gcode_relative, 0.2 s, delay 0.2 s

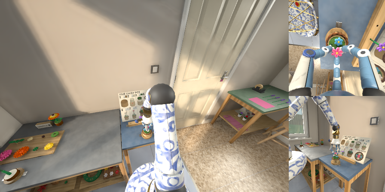R 479 -104 113, 2 -1 -100, 86 -51 2, 29, tips 0 -22 146, 20 12 146, -19 11 146. Base. Camera 21 117 810, 74 -32 -59, -39 -92 0

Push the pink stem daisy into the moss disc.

G91 G1 X0.0 Y0.0 Z0.0 A0.0 B0.0 C0.0 S35.5
M100 (thumb) 0.0 -6.6 1.5
M100 (index) 7.0 3.8 2.0
M100 (middle) -7.3 3.8 2.1
